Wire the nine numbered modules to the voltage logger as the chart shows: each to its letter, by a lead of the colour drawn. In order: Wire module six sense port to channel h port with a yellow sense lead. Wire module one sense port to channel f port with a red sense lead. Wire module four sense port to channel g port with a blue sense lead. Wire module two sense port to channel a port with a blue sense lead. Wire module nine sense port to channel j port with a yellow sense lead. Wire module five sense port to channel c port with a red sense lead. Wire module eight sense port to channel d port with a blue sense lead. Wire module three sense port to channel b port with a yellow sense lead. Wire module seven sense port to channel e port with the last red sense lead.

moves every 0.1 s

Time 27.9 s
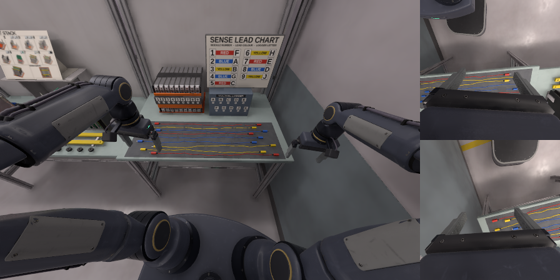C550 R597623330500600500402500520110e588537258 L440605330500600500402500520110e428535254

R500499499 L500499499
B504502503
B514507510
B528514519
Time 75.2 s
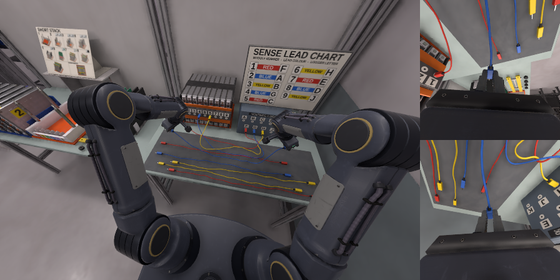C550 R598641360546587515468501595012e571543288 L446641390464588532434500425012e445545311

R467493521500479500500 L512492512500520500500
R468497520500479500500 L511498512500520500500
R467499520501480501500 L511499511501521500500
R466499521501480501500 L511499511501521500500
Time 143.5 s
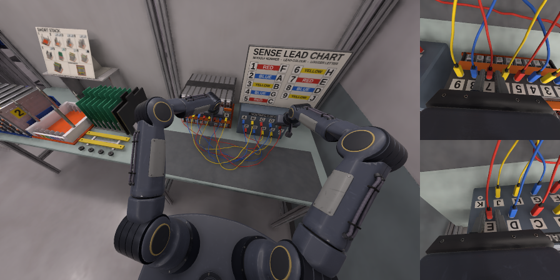C550 R605647401510587548402501519022e597567300 L509648421509587548402500519022e458569334

R497481484 L496481484e491486491
R495473475 L495474475e487478484
R493467467 L493467466e485471478
R492467462500500500540 L492467462500500500540
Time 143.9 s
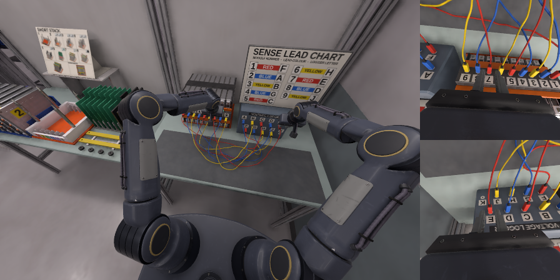C550 R604637391510587549402501519022e597558291 L507637410509587548402500519022e454560328

R492469462500500501540 L492469462500500500540
R492474464499500501540 L492474464500500500540
R493478467499500500540 L492478466499500500540
R493479468499500500540 L493479468499500500540
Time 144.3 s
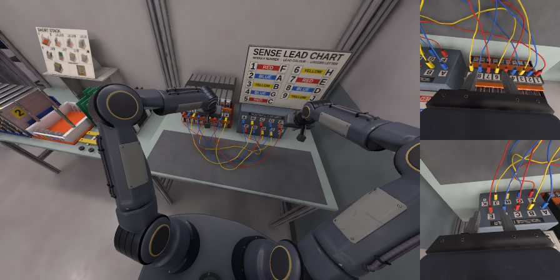C550 R601626377510587548402500519052e595547277 L504627396509587548402500519060e448549316

R494482474500500500540 L494482474499500500540
R496487481500500500540 L496487482500500500540
R498494491499500500537 L498494491500500500540
R499498496 L499498496500500500540
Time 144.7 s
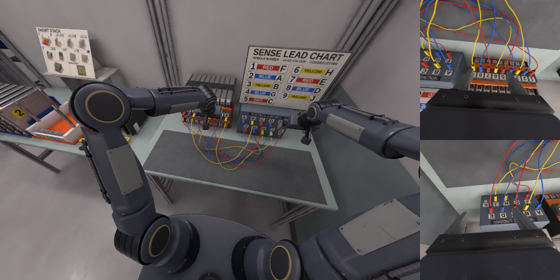C550 R600622370510587548402500520109e594543269 L503622390510587548402500519082e445544310

L499500498499500500536
L499499499
hold
hold
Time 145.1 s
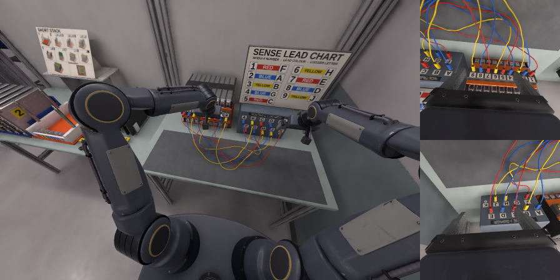C550 R599622370510587548402500520110e594543269 L503622390510588547402500519110e445544310

hold
hold
hold
hold
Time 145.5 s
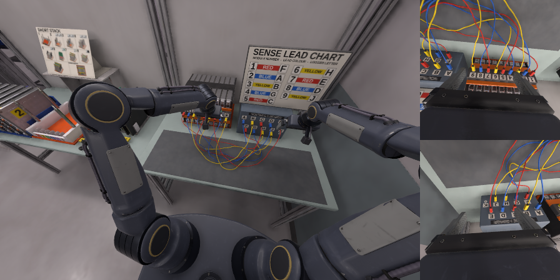C550 R599622370510587548402500520110e594543269 L503622390510588547402500519110e445544310

hold
hold
hold
hold
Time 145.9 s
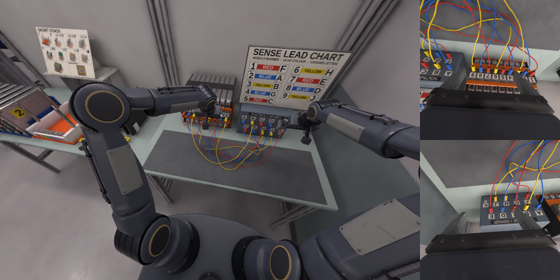C550 R599622370510587548402500520110e594543269 L503622390510588547402500519110e445544310

done
